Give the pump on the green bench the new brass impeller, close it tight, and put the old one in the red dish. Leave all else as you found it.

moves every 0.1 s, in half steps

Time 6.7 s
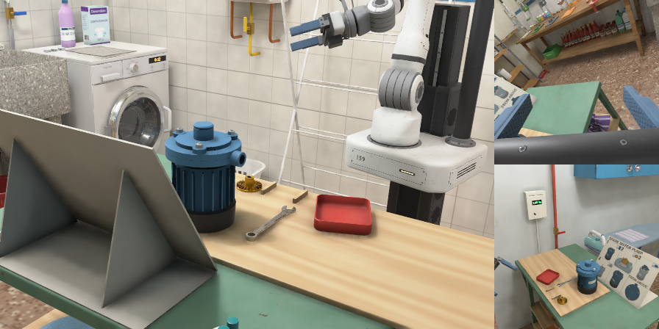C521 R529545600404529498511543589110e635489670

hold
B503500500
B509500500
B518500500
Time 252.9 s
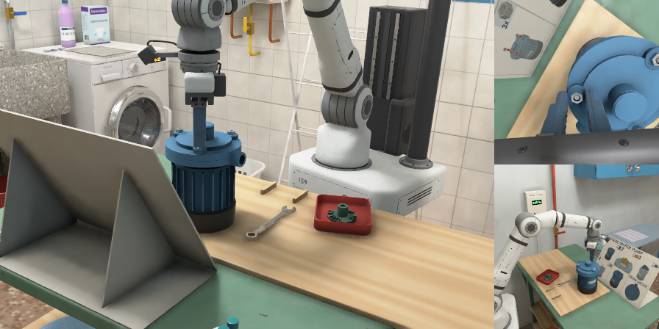C521 R480575477500600500491500600018e534503551

hold
R500500500
hold
R500500500500526500500
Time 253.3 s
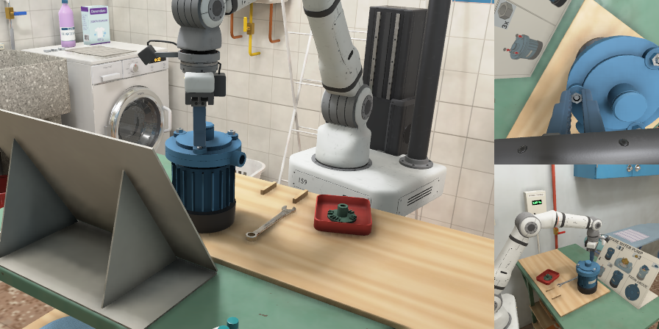C521 R480575477500600500492500600012e534503551

R500500500500572500500
R500500500500610500500
R500500500500624500500
R500500500500624500500
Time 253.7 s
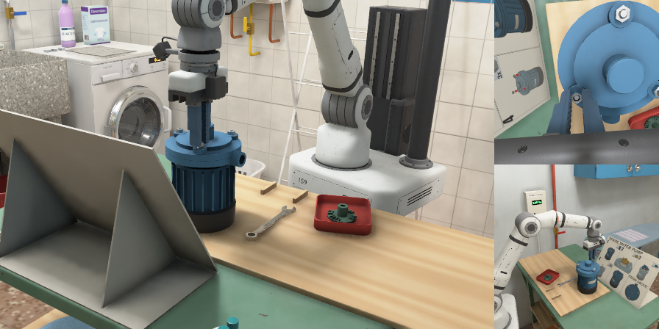C521 R480576477500600500562500579012e534503552

R500500500500624500500
R500500500500624500500
R500500500500626500500
R500500500500626500500
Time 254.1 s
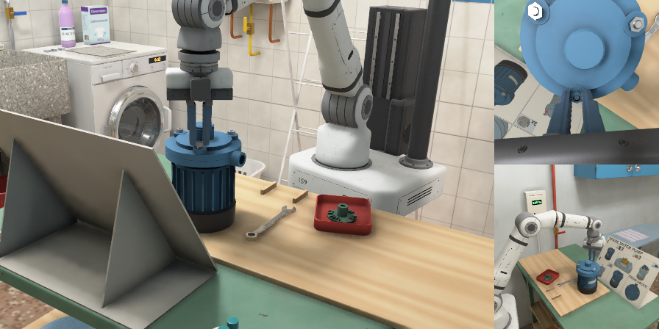C521 R480576477500600500600500503012e534503551

R500500500501626498500
R500500500501624498500
R500500500500624500500
R500500500500626500500
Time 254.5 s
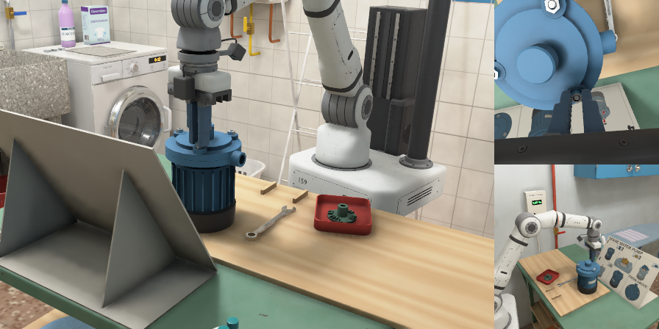C521 R480576477500600500567500426012e534503551

R500500500500626500500
R502500501500626500500
R502500501500624500500
R500500500500624500500
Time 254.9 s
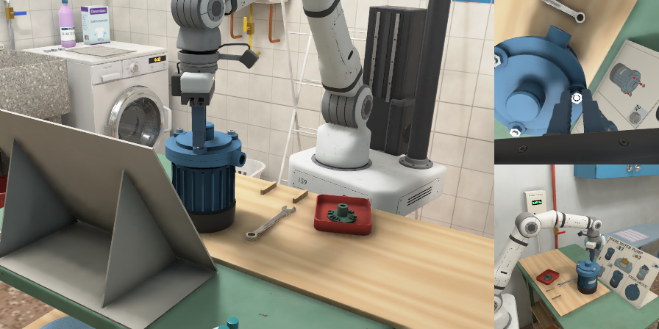C521 R480576477500600500486500401012e534503551

R500500500500624500500
R500500500500626500500
R500500500500626500500
R500500500500626500500
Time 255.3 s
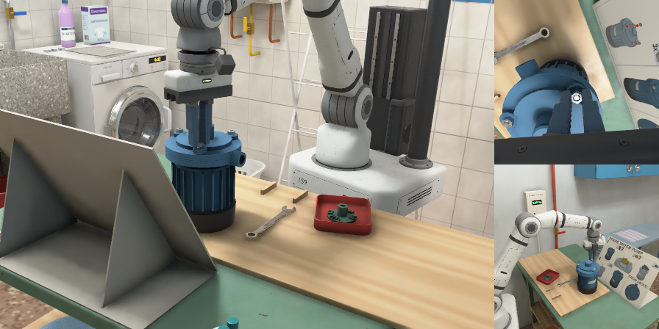C521 R480576477500600500415500447012e534503551

R500500500500624500500
R500500500502624501500
R500500500502626501500
R500500500500600500500
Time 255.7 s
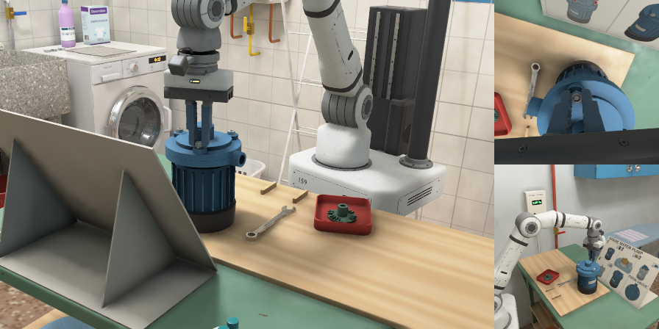C521 R480576477500600500405500530012e534503551

R500500500500552500500
R500500500500516500500
hold
hold
R500500500500500500510
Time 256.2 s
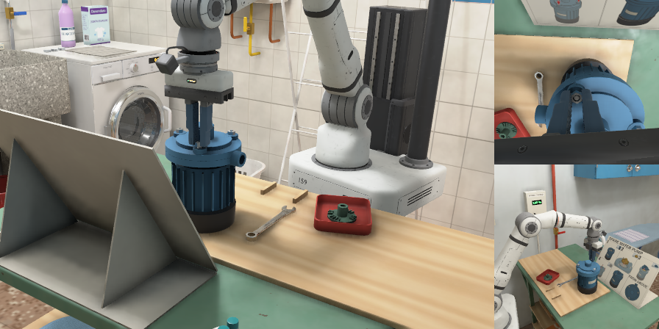C521 R480576477500600500410500543012e534503551

R500500500500500500509
hold
hold
R500500500500490500500
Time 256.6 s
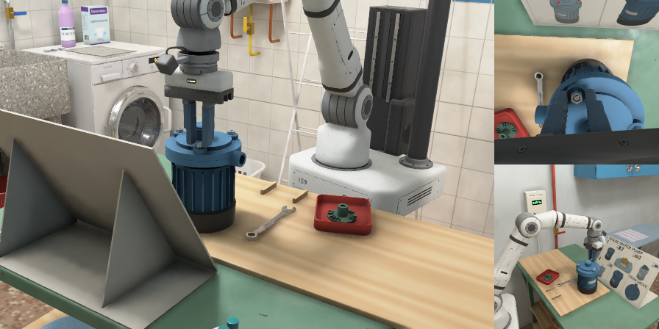C521 R480576477500600500410500543021e534503551

R500500500500450500500
R500500500500406500500
R500500500500382500500
R502498501500376500500
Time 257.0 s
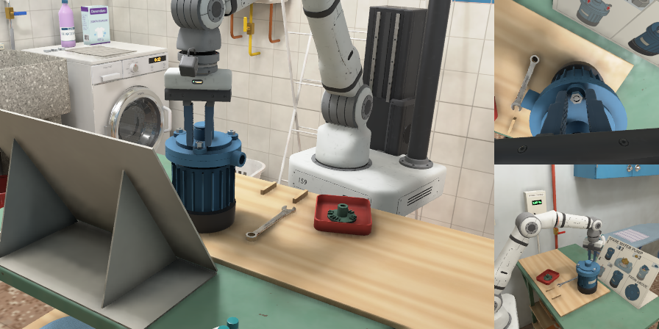C521 R480576477500600500400500491021e534503551

R500498500498376499500
R500498500498374499500
R500500500500374500500
R502500501500374500500
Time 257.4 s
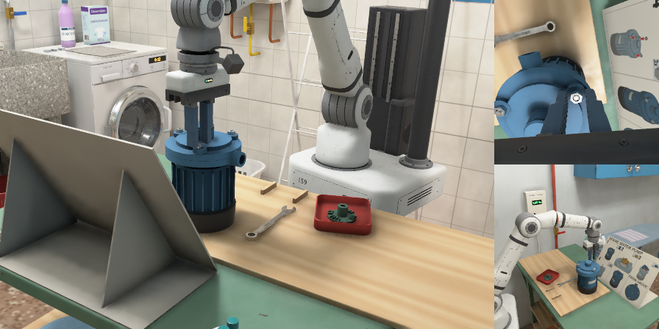C521 R479576477500600500443500418021e534503551

R502500501500376500500
R499500502500376500500
R500500500500376500500
R500500500500374500500
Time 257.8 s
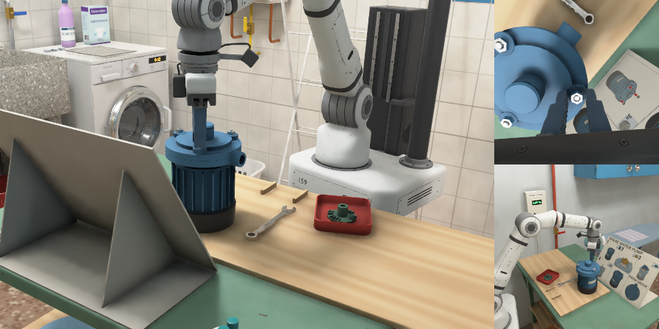C521 R480576477500600500526500403021e534503551

R500500500500374500500
R500500500500374500500
R500498500500376500500
R500498500500376500500
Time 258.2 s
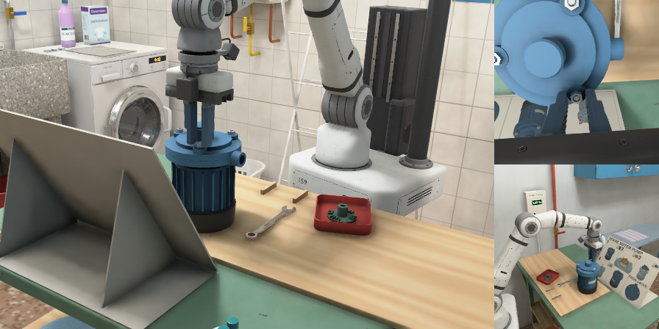C521 R480576477500600500586500449021e534503551

R500500500500376500500
R500500500500374500500
R500500500500374500500
R502500501500374500500
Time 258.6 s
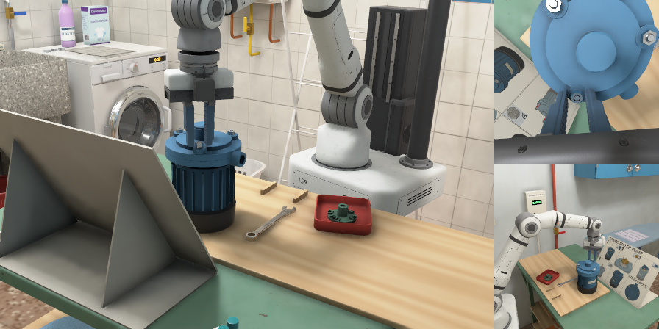C521 R480576477500600500590500543021e534503551

R502500501500376500500
R500500500500376500500
R500498500500374500500
R500500500500382500500
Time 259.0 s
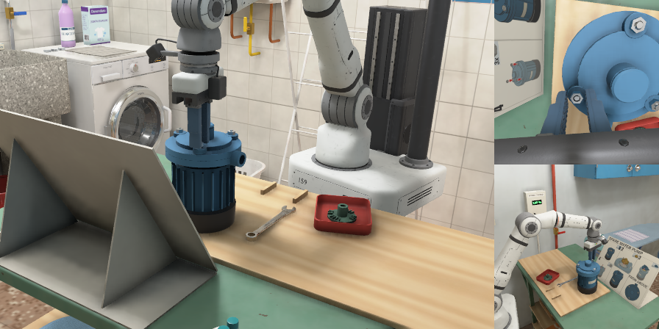C521 R480576477500600500525500597021e534503551

R500498500500424500500
R500500500500468500500
hold
hold
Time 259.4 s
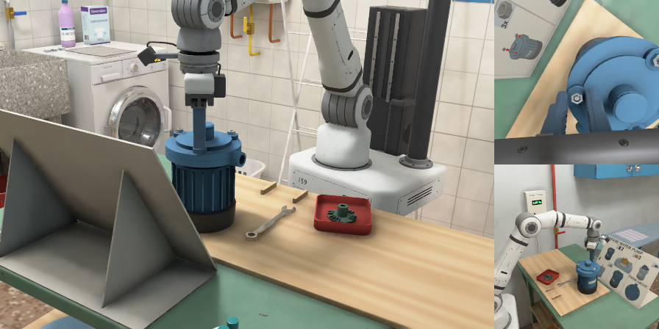C521 R480576477500600500491500600021e534503551

hold
R499498502500500500479
hold
hold
hold
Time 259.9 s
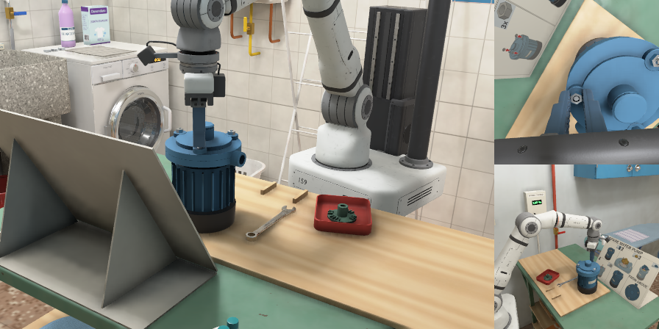C521 R479576477500600500491500600013e534503551

R502500501
hold
R502500501500526500500
R502500501500574500500
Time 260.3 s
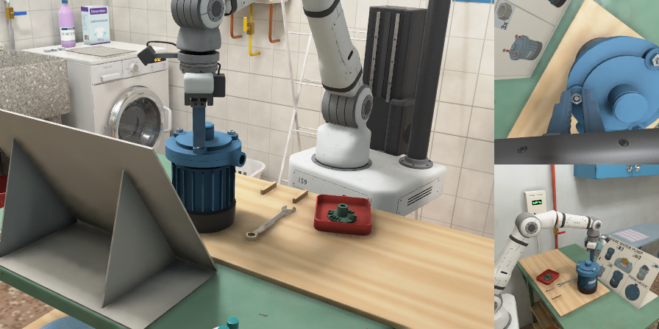C521 R479576477500600500497500600012e534503551

R502500501500610500500
R502500501500622500500
R500500500500624500500
R500500500501626498500
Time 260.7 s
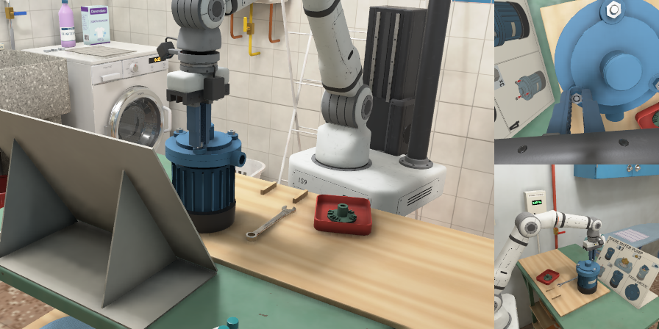C521 R479576477500600500570501572012e534503552

R500500500501626498500
R500500500500626500500
R500500500500624500500
R500500500500624500500
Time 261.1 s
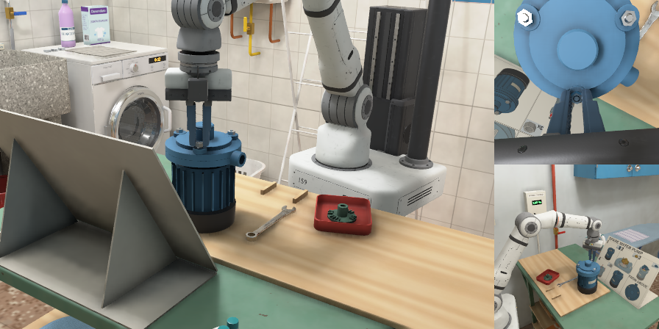C521 R480576477500600500600500493012e534503552

R500500500500626500500
R500500500500626500500
R500500500500626500500
R500500500500624500500
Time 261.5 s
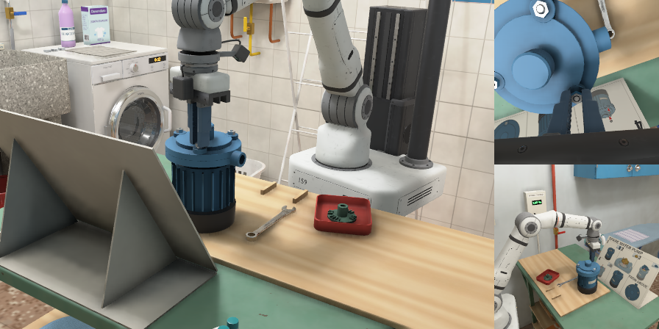C521 R480576477500600500558500419012e534503552

R500500500500624500500
R500500500500624500500
R500500500500626500500
R500500500500626500500
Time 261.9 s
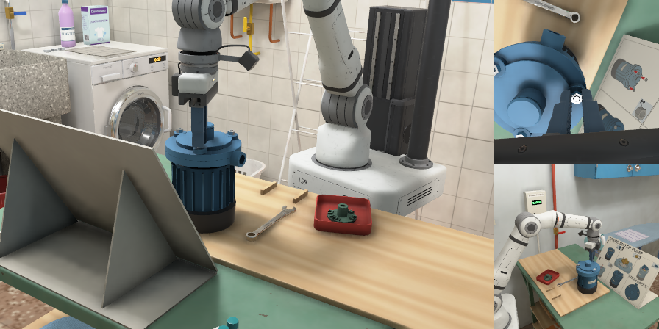C521 R480576477500600500476500403012e534503551

R500500500500626500500
R500500500500624500500
R499500502500624500500
R499500502500626500500
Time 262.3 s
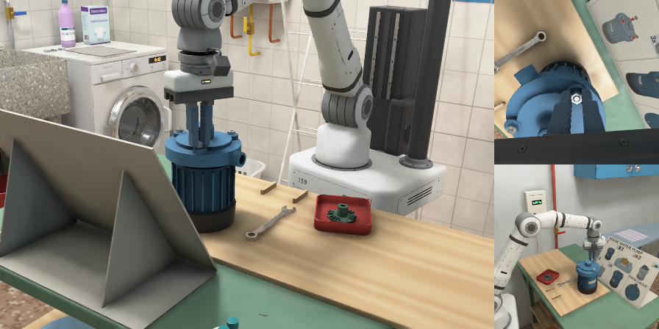C521 R480576477500600500410500456012e534503551

R499500502500626500500
R500500500500626500500
R500500500500598500500
R502500501500552500500
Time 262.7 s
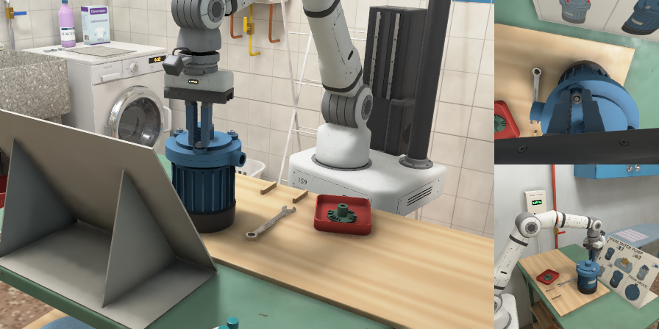C521 R480576477500600500407500536012e534503551

hold
hold
hold
R502500501501500498510
R502500501501500498509
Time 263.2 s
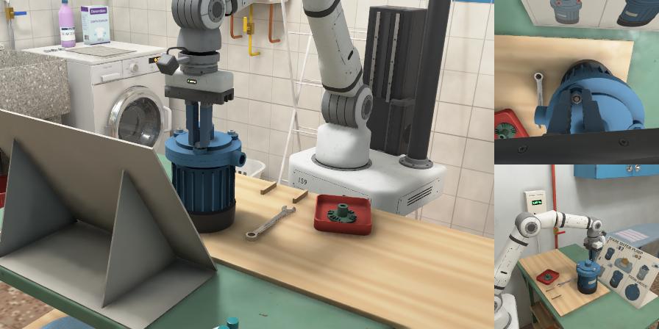C521 R480576477500600500409500542012e534503551

hold
hold
hold
hold
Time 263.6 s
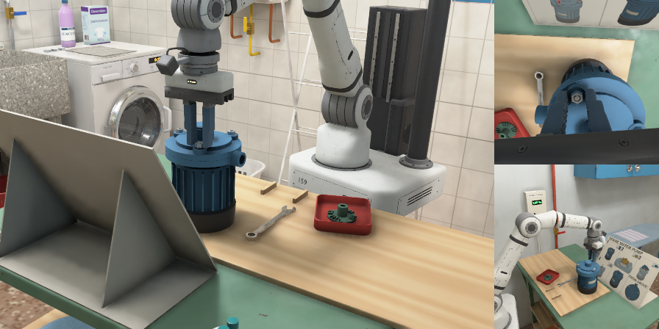C521 R480576477500600500409500542021e534503551

R500500500500474500500
R500500500500428500500
R500500500500390500500
R500498500500376500500
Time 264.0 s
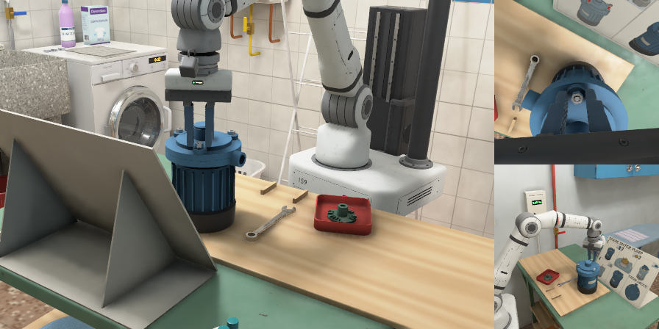C521 R480576477500600501400500490021e534503551

R500498500498376499500
R500500500498376499500
R499500502500376500500
R499500502500374500500
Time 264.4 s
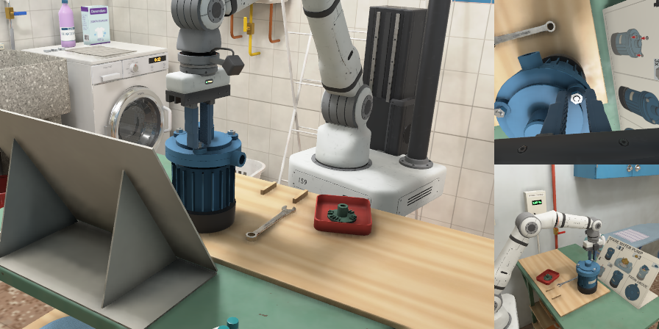C521 R480576477500600500443500418021e534503551

R500498500500374500500
R500500500498374499500
R500500500498374499500
R500500500500376500500
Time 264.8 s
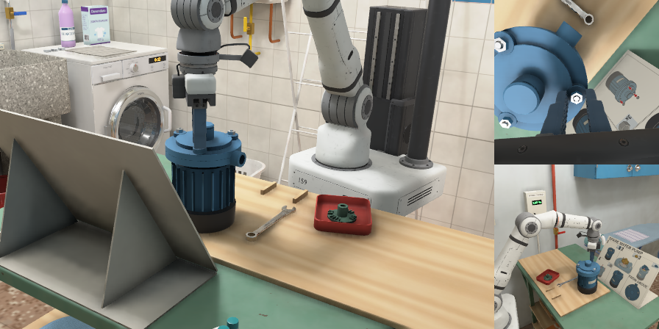C521 R479576477500600500527500404021e534503551

R500500500500376500500
R502500501500374500500
R502500501500374500500
R500498500500376500500
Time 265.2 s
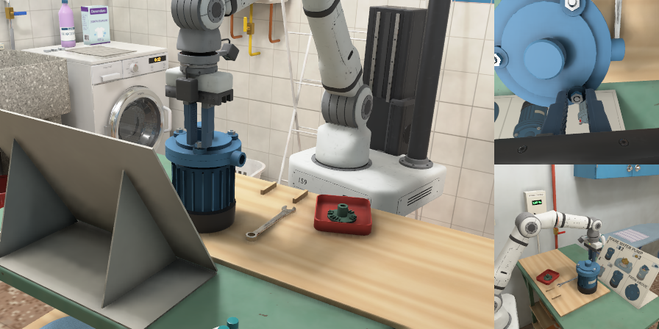C521 R480576477500600500591500458021e534503551

R500498500500376500500
R500500500500374500500
R500500500500374500500
R500500500500376500500
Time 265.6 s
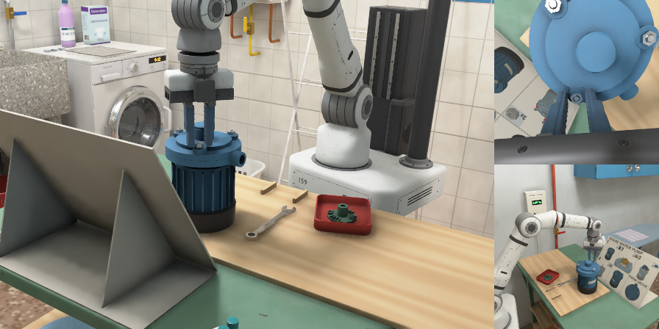C521 R480576477500600500594500533021e534503551

R500500500498376499500
R502500501498374499500
R502498501500374500500
R500498500500374500500
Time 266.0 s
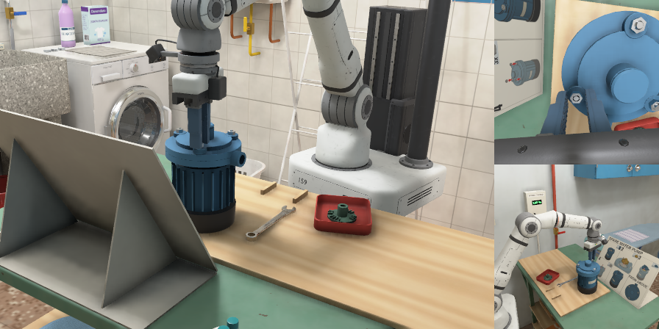C521 R480576477500600500525500597021e534503551

R500500500500402500500
R500500500500448500500
R500500500
hold
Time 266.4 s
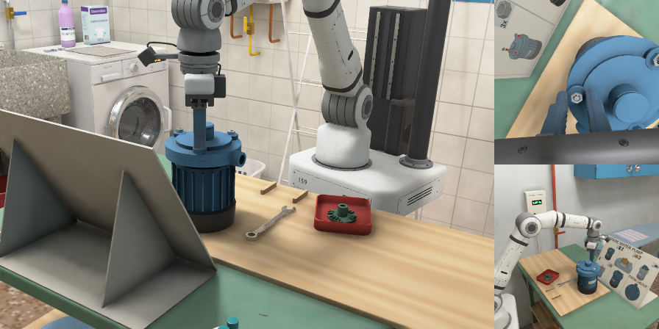C521 R480576477500600501491499600021e534503551

hold
R500500500498500499479
hold
hold
R500498500
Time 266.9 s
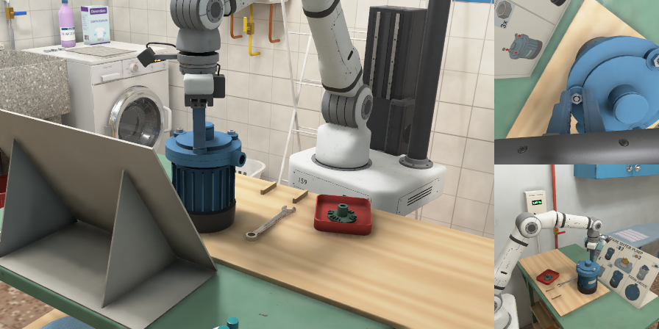C521 R480576477501600500491500600012e534503551

hold
hold
R500498500502526501500
R500498500502572501500
R500498500502610501500
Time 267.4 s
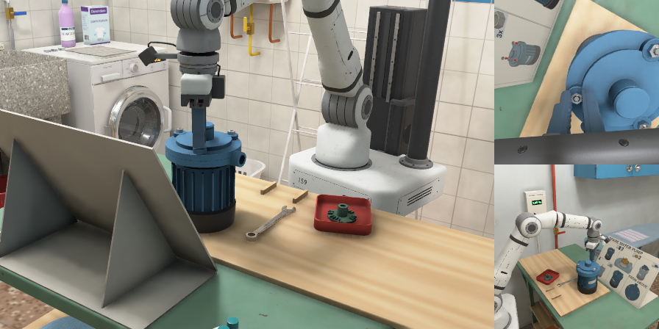C521 R480576477500600500512500599012e534503551

R500498500500624500500
R500498500500624500500
R500498500500624500500
R500498500502626501500
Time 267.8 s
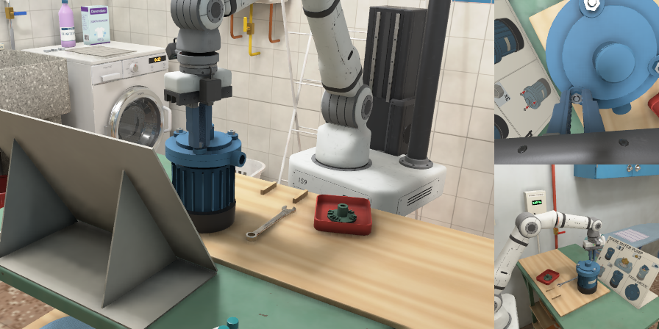C521 R480576477500600500583500555012e534503551

R500498500502626501500
R500498500500626500500
R500498500500624500500
R500498500500624500500
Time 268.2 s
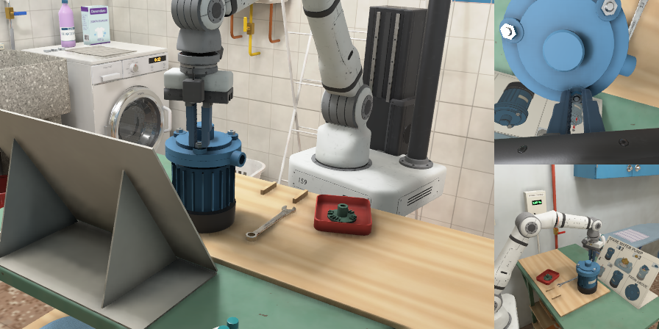C521 R480576477500600500596500471012e534503551

R500498500500626500500
R500498500500626500500
R500498500500626500500
R500498500500624500500
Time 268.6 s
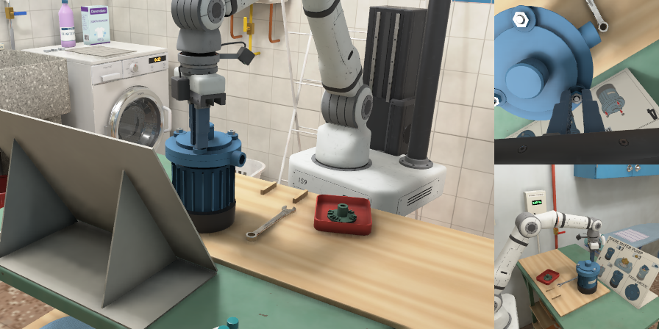C521 R480576477500600500539500408012e534503551

R500498500500624500500
R500498500500624500500
R500498500500626500500
R500498500500626500500
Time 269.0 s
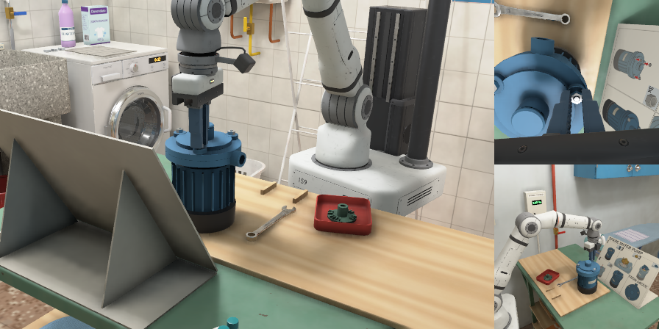C521 R480576477500600500455500411012e534503551

R500498500500626500500
R500498500502624501500
R500498500502624501500
R500498500500626500500
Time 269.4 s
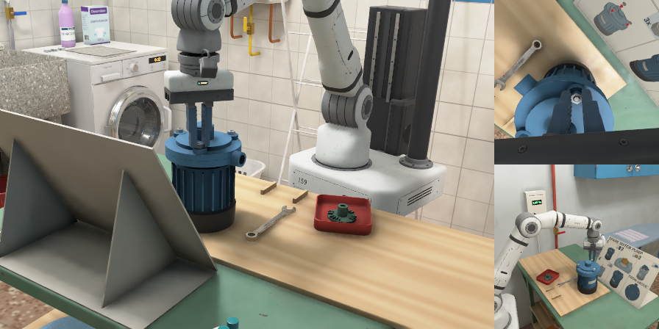C521 R480576477500600500406500466012e534503551

R500498500500626500500
R500498500500600500500
R500498500500552500500
hold
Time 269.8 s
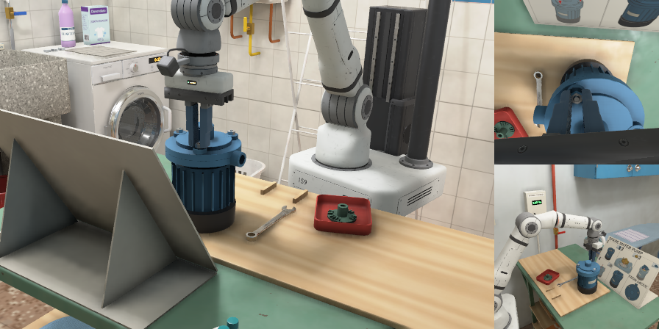C521 R480576477500600500409500542012e534503551

hold
R500498500500500500500
hold
R500498500500500500510
R500498500500500500509
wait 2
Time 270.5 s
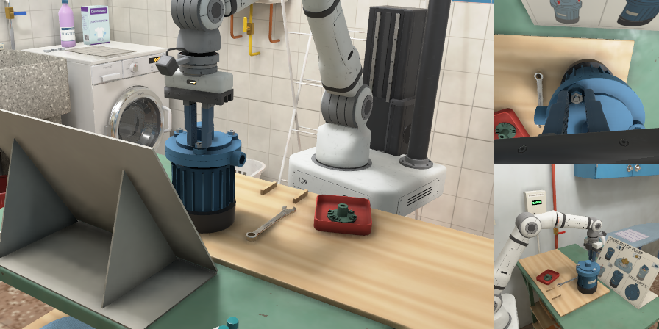C521 R480576477500600500409500542021e534503551

hold
hold
R502500501500474500500
R502500501500428500500
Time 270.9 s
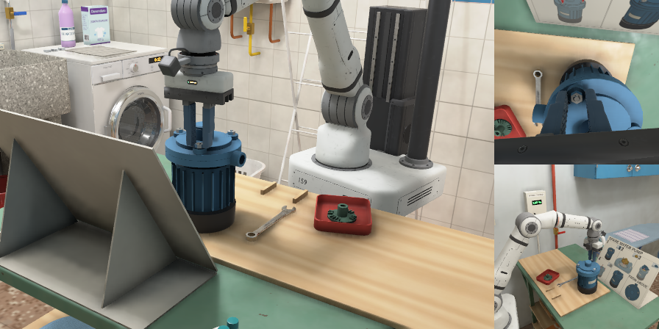C521 R480576477500600500405500531021e534503551

R500500500500390500500
R500500500500376500500
R500500500500376500500
R500500500498376499500
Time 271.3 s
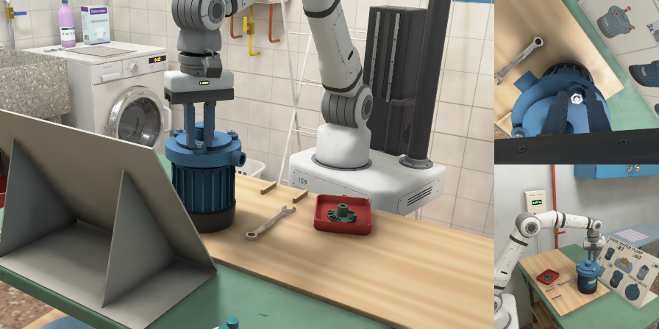C521 R480576477500600500414500450021e534503551

R500500500498374499500
R499500502500374500500
R500498500500376500500
R500498500500376500500
